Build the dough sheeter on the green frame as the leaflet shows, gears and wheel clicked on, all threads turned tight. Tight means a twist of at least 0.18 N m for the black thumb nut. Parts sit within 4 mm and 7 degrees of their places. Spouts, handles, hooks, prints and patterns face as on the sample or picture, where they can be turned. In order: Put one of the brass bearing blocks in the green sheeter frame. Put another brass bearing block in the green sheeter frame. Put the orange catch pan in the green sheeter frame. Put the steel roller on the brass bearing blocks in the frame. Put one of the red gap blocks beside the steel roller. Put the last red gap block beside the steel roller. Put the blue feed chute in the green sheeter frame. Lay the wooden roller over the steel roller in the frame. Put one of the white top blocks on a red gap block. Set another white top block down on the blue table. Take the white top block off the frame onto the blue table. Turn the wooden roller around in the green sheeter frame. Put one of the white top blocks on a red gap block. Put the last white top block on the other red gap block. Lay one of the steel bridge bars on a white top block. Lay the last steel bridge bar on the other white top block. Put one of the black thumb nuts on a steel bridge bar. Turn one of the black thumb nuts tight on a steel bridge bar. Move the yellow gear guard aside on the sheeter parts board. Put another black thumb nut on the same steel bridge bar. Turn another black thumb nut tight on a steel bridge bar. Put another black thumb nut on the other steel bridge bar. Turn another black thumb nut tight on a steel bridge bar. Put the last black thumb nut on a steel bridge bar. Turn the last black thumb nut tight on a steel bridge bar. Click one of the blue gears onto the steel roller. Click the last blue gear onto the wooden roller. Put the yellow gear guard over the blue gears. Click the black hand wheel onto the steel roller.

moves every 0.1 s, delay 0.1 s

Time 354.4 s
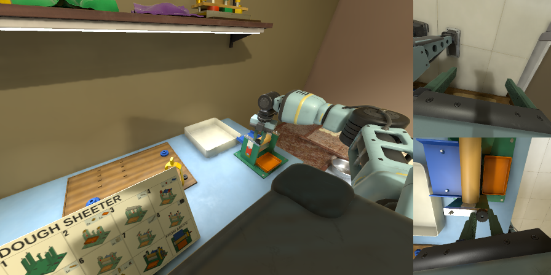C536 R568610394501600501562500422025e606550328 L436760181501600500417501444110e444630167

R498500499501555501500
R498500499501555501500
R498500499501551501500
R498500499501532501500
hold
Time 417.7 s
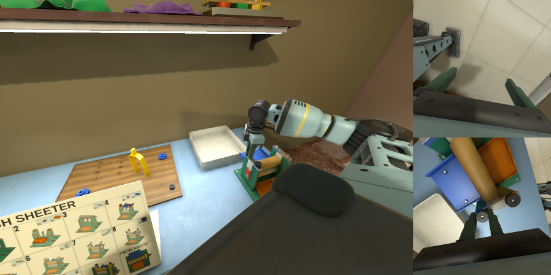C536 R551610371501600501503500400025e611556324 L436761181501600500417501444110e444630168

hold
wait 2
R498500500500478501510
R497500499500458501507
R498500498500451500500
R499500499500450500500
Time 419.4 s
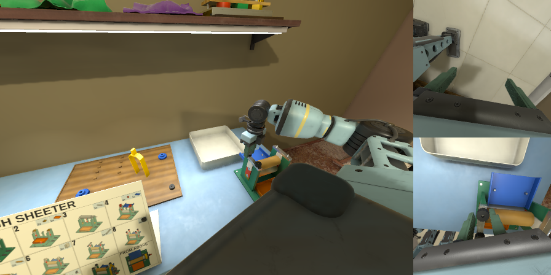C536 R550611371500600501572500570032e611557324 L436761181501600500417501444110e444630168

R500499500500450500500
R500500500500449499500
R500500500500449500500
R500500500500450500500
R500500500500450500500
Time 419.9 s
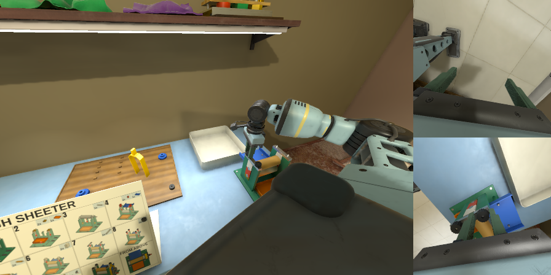C536 R550610371500600501484499599032e611557324 L436761182501600500417501444110e444630168

R500500500500450500500
R500500500500450500500
R500500500500454500487
R500500500500488500500
R500500500500527500500
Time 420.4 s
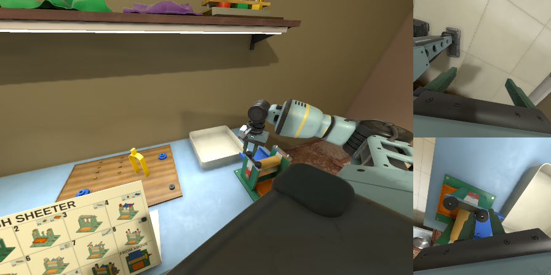C536 R550610371500600501415500553026e611557324 L436761182501600500417501444110e444630168

R500500500500546500500
R500500500500550500500e502497499
R501500500501551500491
R501500499501551500500
R501500499500551500500
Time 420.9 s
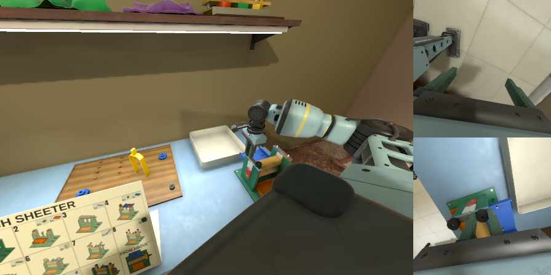C536 R550610371500600501486499599026e611556324 L436760181501600500417501444110e444630168

R501500499500551500500
R501500498500550500500
R501500498500550500500
R501500498500551500500
R500500497500551500500
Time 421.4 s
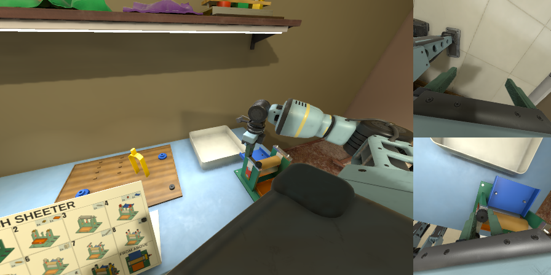C536 R550610371500600501573500569026e611557323 L436760181501600500417501444110e444630167

R500500497500550500500
R500500497500550500500
R500500497499550500500
R499500497499550500500e500497500
R499500497499550500500
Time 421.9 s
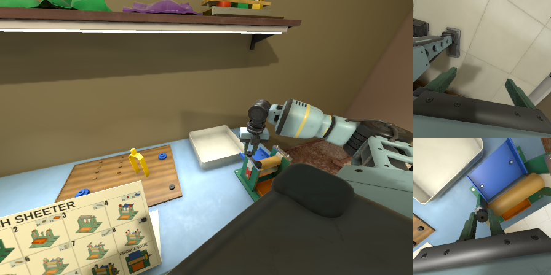C536 R550610371500600502598500480026e611557323 L436760181501600500417501444110e444630168

R499500497499550500500
R498500497500550501500
R498500497500551501500
R498500497500551501500
R497500498500548501500
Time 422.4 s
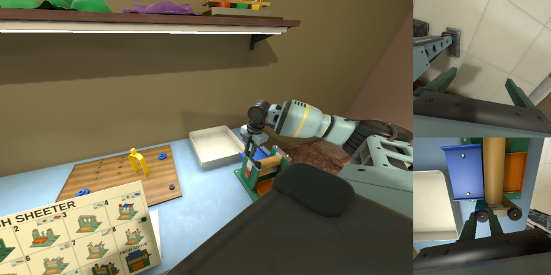C536 R550611371501600501540501408026e611557324 L436761182501600500417501444110e444630168

R497500498500531501500
hold
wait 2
R499500500500500500500
hold
hold
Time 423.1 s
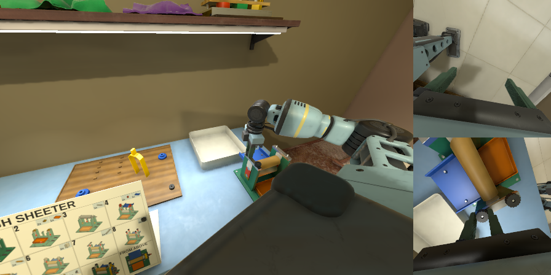C536 R550611371501600500503500400026e611557324 L436761182501600500417501444110e444630169

hold
R500500500500500500500
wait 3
R498500499500478501510
R497500499500456501507
R498500499500449500500
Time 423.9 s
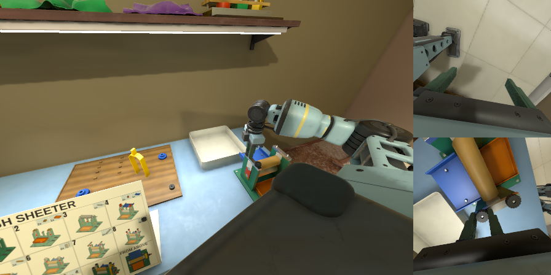C536 R550611371500600501516500401028e611557324 L436761182501600500417501444110e444630169

R499500499500449500500
R500500500500450500500
R500500500500450500500
R500500500500450500500
R500500500500449500500
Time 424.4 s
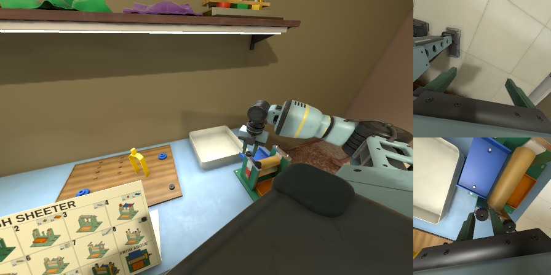C536 R550611371500600501590500456033e611557324 L436761182501600500417501444110e444630169

R500500500500449500500
R500500500500450500500
R500500500500450499500
R500500500500449499500
R500500500499449500500
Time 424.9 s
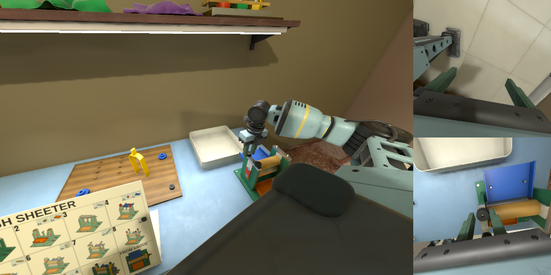C536 R550611371500600501588499548033e611558324 L436761182501600500417501444110e444630169

R500500500499450500500e501495500
R500500500500450500500
R500499500500450500500
R500500500500450500500
R500500500500449500500
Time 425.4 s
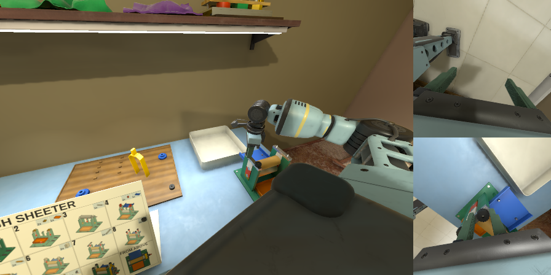C536 R550610371500600501502499600033e611556324 L436761182501600500417501444110e444630168

R500500500500449500500
R500500500500450500500
R500500500500450500500
R500500500500456500487
R500500500500492500500
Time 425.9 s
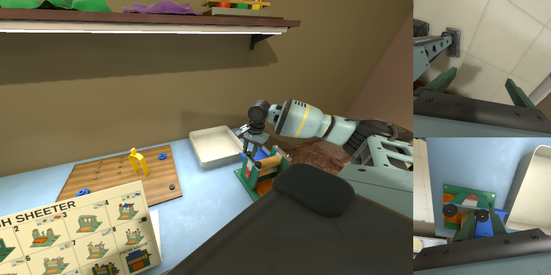C536 R550610371500600501425499567033e611557324 L436761182501600500417501444110e444630168

R500500500501530500500
R500500500501547500500
R501500500500551500500
R501500500500551500490
R501500500500550500500
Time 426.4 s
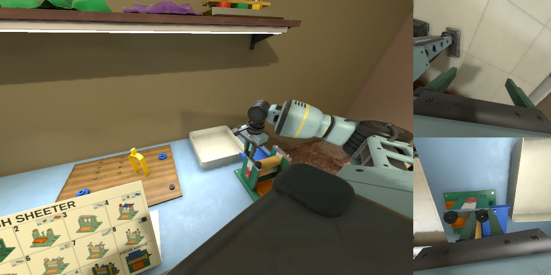C536 R550610371500600501460499592026e611557324 L436761181501600500417501444110e444630168

R501500499500551500500
R501500499500551500500
R501500498500551500500
R501500498501550500500e501497499
R501500498500550500500
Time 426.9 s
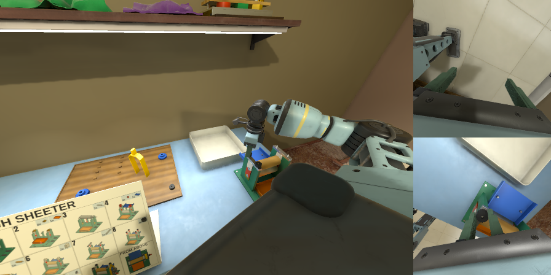C536 R550610371500600501552499585026e611558324 L436761181501600500417501444110e444630168

R501500497500550500500
R500500497500551500500
R500500497500551500500
R500500496500550500500
R499500496500550500500
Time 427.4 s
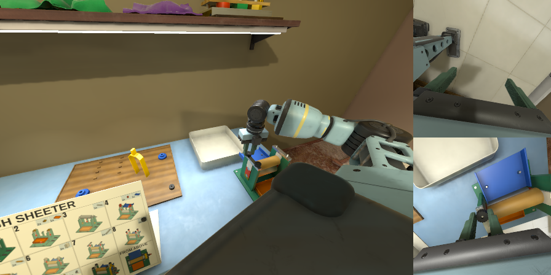C536 R550611372500600501600500506026e611557324 L436761182501600500417501444110e444630169

R499500496499550500500
R498500496499550501500
R498500497499550501500e501496500
R498500497500550501500
R498500497500550501500
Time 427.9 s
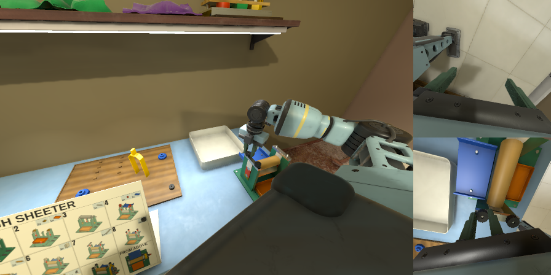C536 R550611371501600501555501417026e611557324 L436761181501600500417501444110e444630168

R497500497500547501500
R497500498500529501500
hold
R497500498500501501500
hold
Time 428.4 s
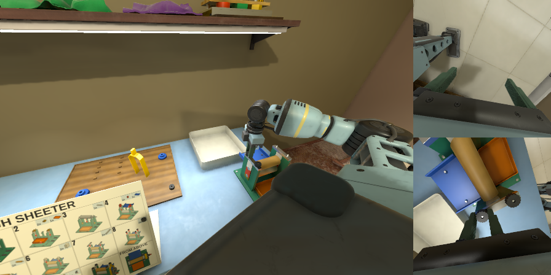C536 R550611371501600501503501400026e611557324 L436761181501600500417501444110e444630168

hold
R500500500500500500500
hold
hold
hold
R498500499500478501510
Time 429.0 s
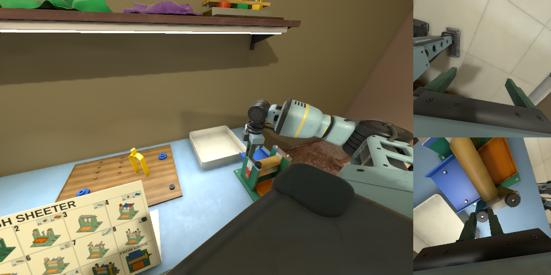C536 R551611371501600501503500400026e611557324 L436761182501600500417501444110e444630168

R497500499500457501507
R497500498500448501500
R499500499500446500500
R500500500500445500500
R500500500500445500500
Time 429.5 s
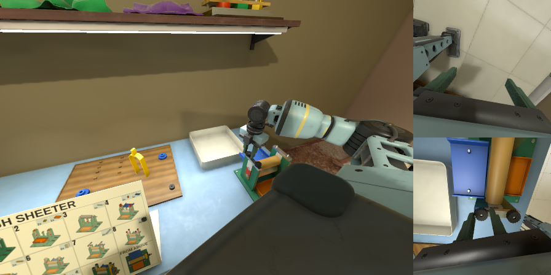C536 R550611371500600501568501427033e611557324 L436761182501600500417501444110e444630168

R500500500500445500500
R500500500499448500486
R500500500500483500500
R499500501500526500500
R499500501500549500500
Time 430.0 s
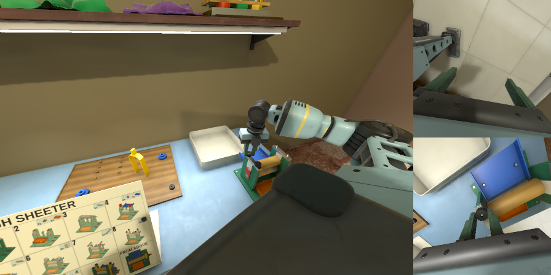C536 R550611371500600501600500499025e611557324 L436761182501600500417501444110e444630168

R499500501500555500492
R500500500501555500500e500497500
R500500500501555500500
R500500500500555500500
R500500500500554500500
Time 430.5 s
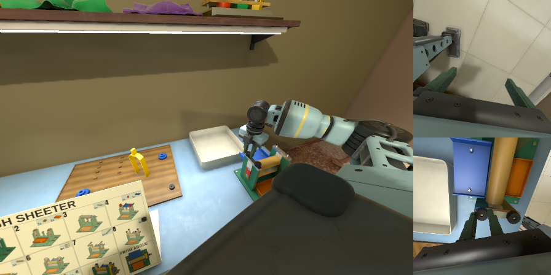C536 R549611371500600501555501416025e611557324 L436761182501600500417501444110e444630169

R501500500500538500500
R501500499500480500500
R500500499
hold
hold
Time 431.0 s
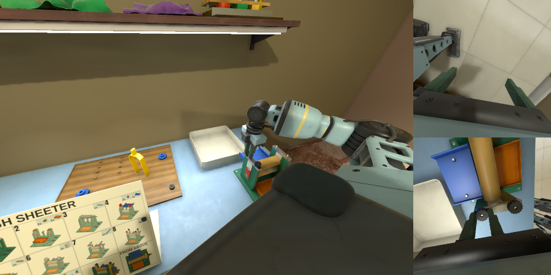C536 R549611371500600501533501406026e611558324 L436761182501600500417501444110e444630169

hold
R500500499500510500500
R500500499500522500500
R500500500500528500500
R501500500500527500500
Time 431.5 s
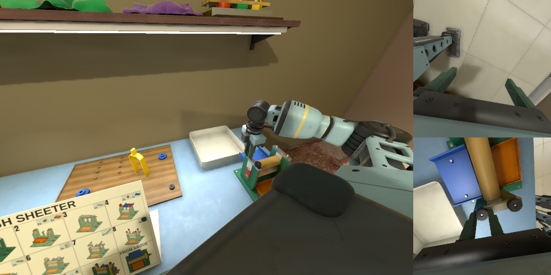C536 R549611371500600501515501401026e611558324 L436761182501600500417501444110e444630169

R501500499500518500500
hold
hold
R500500499500500500500
hold
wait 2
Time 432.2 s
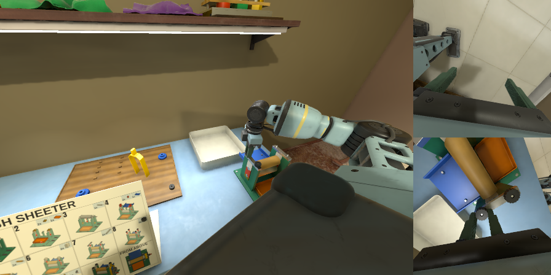C536 R549611371500600501496501400025e610558324 L436761182501600500417501444110e444630169

R500500500
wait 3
R500500499500497500510
R501500499499480500500
R501500499499459500500
R500500500500449500500
R500500500500447500500
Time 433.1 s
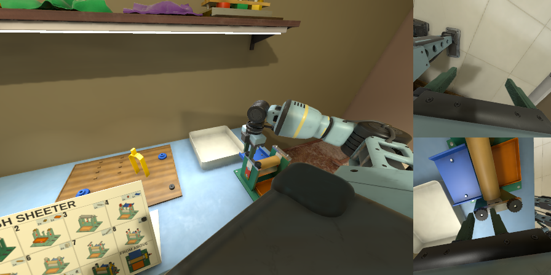C536 R549611371500600501536501407035e610558324 L436761182501600500417501444110e444630169

R500500500500447500500
R500500500500447500500
R500500500500447500500
R500500500500448499500
R500500500500448499500
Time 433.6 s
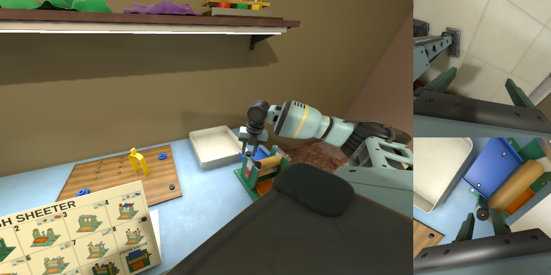C536 R549611371500600501598500481035e611558324 L436761182501600500417501444110e444630169

R500500500500447500500
R500500500500447500500
R500500500500447500500
R500500500499447500500e499498501
R500498500499451500500
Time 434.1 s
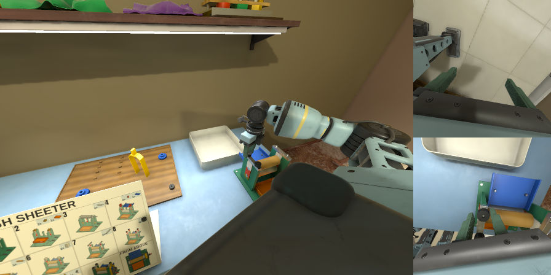C536 R549611371500600501569499572035e610559324 L436761182501600500417501444110e444630169

R500491500500469500500
R500482500500488500500
R500468501500491500500
R500457501500486500500
R500450501500482500500
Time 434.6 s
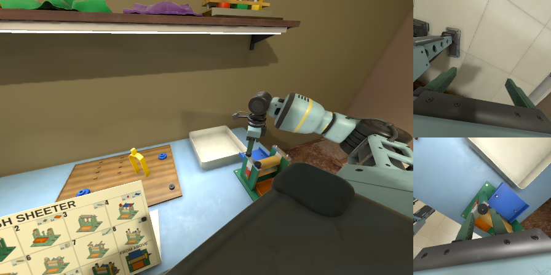C536 R549600371500600500530500595035e610557325 L436761182501600500417501444110e444630169

R500450501500482499500
R499458500500485499500
R498466500500488500500
R497470500500489500500e492489507
R492472498500488500500e492482507
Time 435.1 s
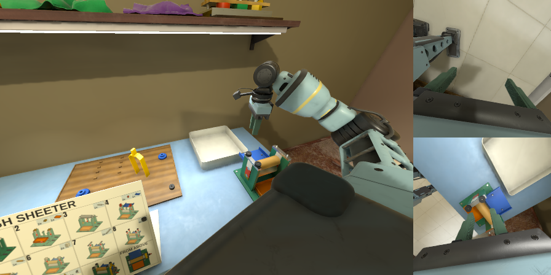C536 R549577371500600501502499600035e606554329 L436761182501600500417501444110e444630169

R483475495500487500500e489479508
R471485491500486499500e484484511
R461499487500484500500e479493513
R455512485499482500500e476500515
R454515485499482500500e475497514
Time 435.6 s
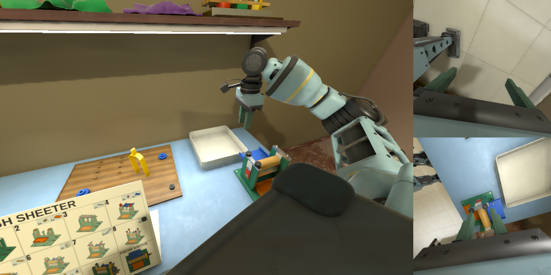C536 R532570366500600501471500596035e595546335 L435761182501600500417501444110e444630169

R453519485500481500500e473499514
R453516484500481501500
R453519484499481500500
R453518485500481501500
R453517485500481501504
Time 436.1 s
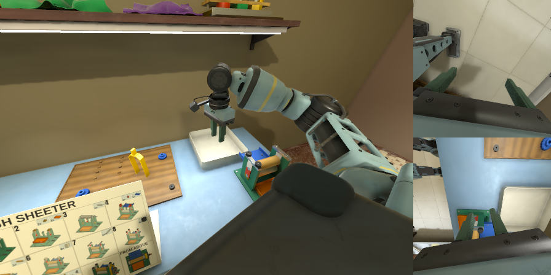C536 R508579358501600500441500581035e582547342 L436761182501600500417501444110e444630168

R453518484500481500500
R453518485500481500500e460504507
R453518485500481501500
R455519485500481501500
R458525486499481500500
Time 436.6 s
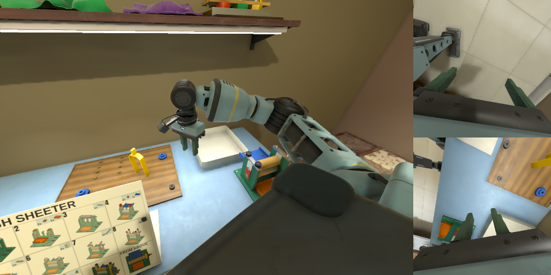C536 R482589349500600500416500555039e559550346 L436761182501600500417501444110e444630168

R465532488499482500500
R474541491500482501500
R485547495500481501500
R494550497500481501500e497520497
R499550499500482501500
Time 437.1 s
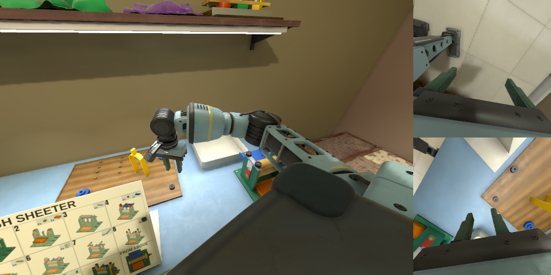C536 R468610345501600499402501522039e544560345 L436761182501600500417501444110e444630168

R500548499500482501500
R500541499500485500500
R500527500500490500500
R501514500500495500500
R501506500
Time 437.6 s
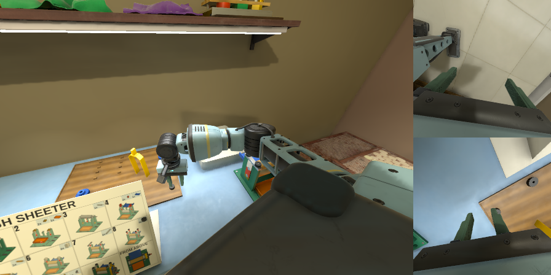C536 R467631345501600499400501495039e544570343 L436761182501600500417501444110e444630169

hold
R500500500
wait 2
B500500501
B503501510
B509503527
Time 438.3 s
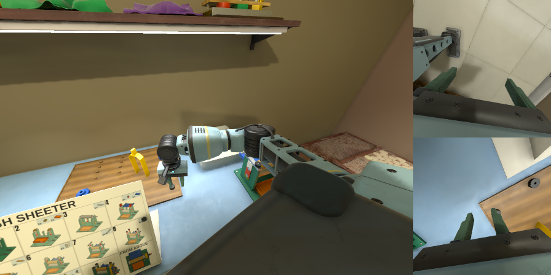C536 R468632345501600499400501495039e544570343 L436761182501600500417501444110e444630169

B514506544
B518508555
B519508559
B518508557
B514506547
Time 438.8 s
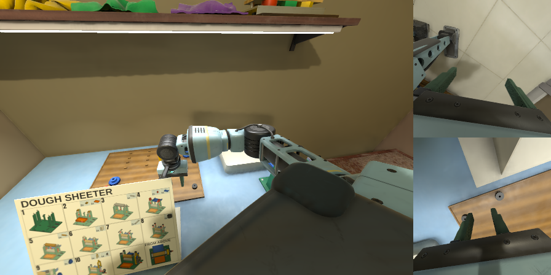C536 R468632344501600499400501495039e548570341 L436761182501600500417501444110e444630169

B509504531
B504502513
hold
hold
hold
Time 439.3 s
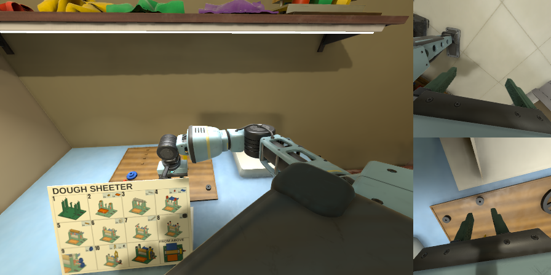C536 R468632345501600499400501495039e544570343 L436761182501600500417501444110e444630169

hold
hold
R502506498
R503513497500499500500
R504521497
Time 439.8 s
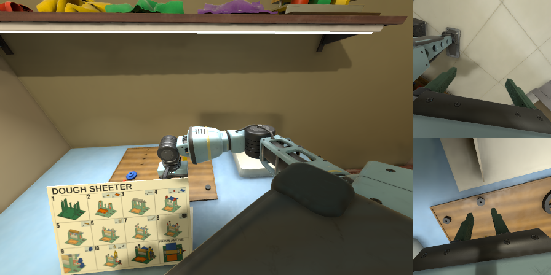C536 R468634344501600499400501495039e544571343 L436761182501600500417501444110e444630169

R504524496500499501500
R503520497
R501512499500499500500
R500507500
R500505500
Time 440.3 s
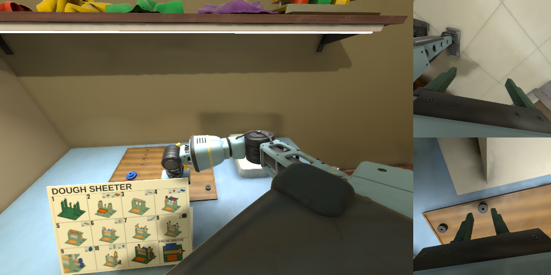C536 R469644343500600499400500493039e545576342 L436761182501600500417501444110e444630169

R500503500
hold
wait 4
R501500499
hold
hold
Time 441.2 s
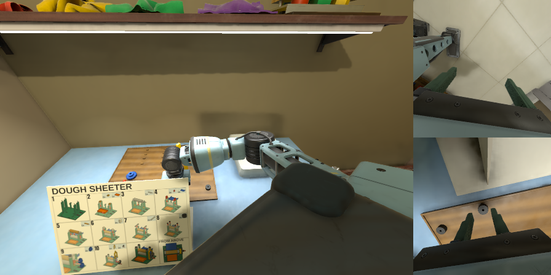C536 R470645343500600500400500493039e545576341 L436761182501600500417501444110e444630169

hold
R499506501501500500500
R498513501
R499516500500500501500
R499514500
R500511500
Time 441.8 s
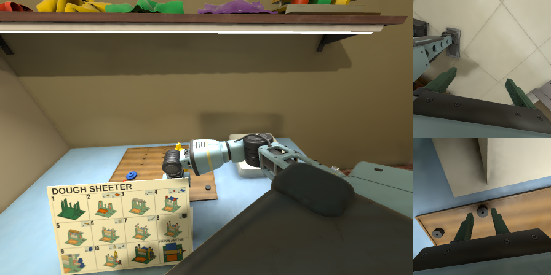C536 R469650343500600500400500493039e545579340 L436761182501600500417501444110e444630169

R500508499
R500504500
hold
hold
R500500500500500500480
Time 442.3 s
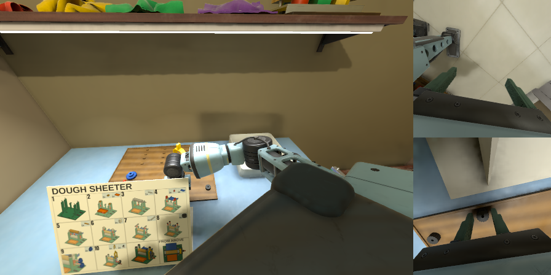C536 R469653343500600500400500493039e544580340 L436761182501600500417501444110e444630169

hold
hold
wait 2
R499500500500500500492
hold
R500500500
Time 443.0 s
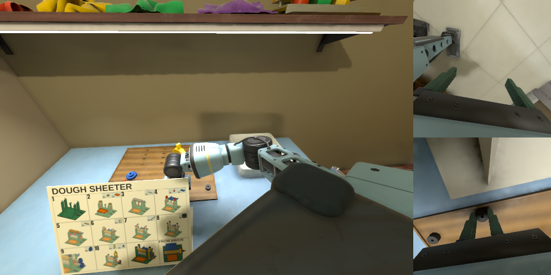C536 R469653343500600500400500493025e544580340 L436761182501600500417501444110e444630169

hold
R501499500
R501492501500501500500
R504484502500502500500
R514477508500504500500
R526474514500507500500
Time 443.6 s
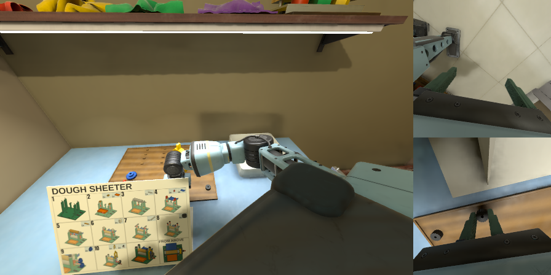C536 R470649343499600500400499494025e545579341 L436761182501600500417501444110e444630169

R535473519500509500500e535481507
R539475522500509499500
R541478523499509499500
R542479523499509500500
R542479523500509500500
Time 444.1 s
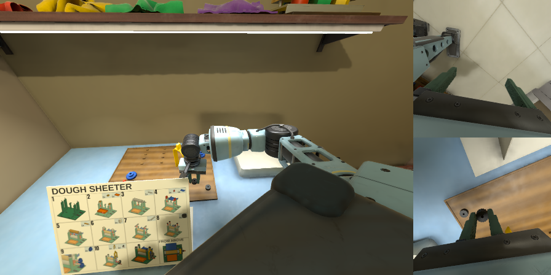C536 R488635353500600500400500510025e564570343 L436761182501600500417501444110e444630169

R541479523500509499500
R541479523500509499500
R541479523500509500500
R542479523500509500500
R542479523500509499500e527485490
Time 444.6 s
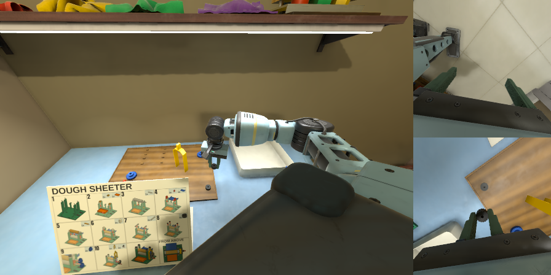C536 R512624366500600500404499527025e584563340 L436761182501600500417501444110e444630169

R541479523500509500500e525485490
R541479524500509500500
R542480524500509499500
R541478523500509500500
R541479523500509500500
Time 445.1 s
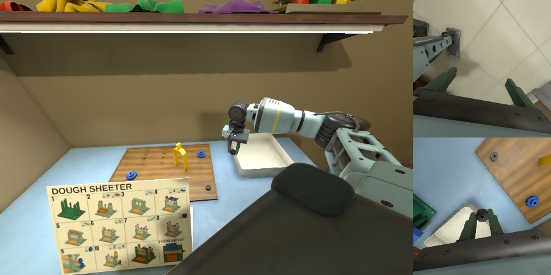C536 R535612379500600500410500543025e598556334 L436761182501600500417501444110e444630168

R541479524500509499500
R542479523500509499500
R541479523501509500500
R539480522501508500500
R535482520500507499500
